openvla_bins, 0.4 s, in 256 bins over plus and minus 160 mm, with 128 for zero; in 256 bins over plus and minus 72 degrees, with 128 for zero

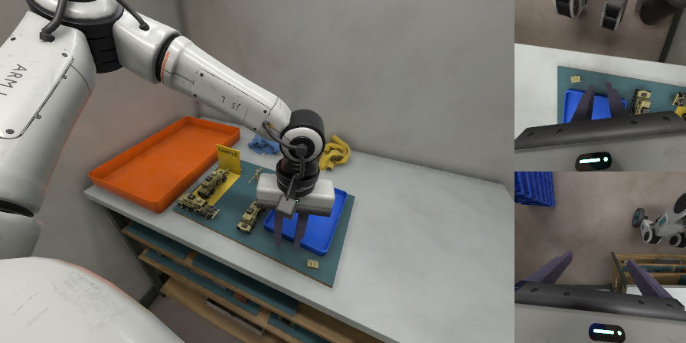R 560 380 -119, 0 78 62, -84 -34 43, 128. L 66 151 475, 0 78 62, -98 -10 14, 28. Base. Head 33 39. Camera 466, 0 -78 -63

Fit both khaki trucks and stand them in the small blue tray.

128 128 128 128 128 128 255 147 133 119 128 130 129 66 128 128 128 128 128
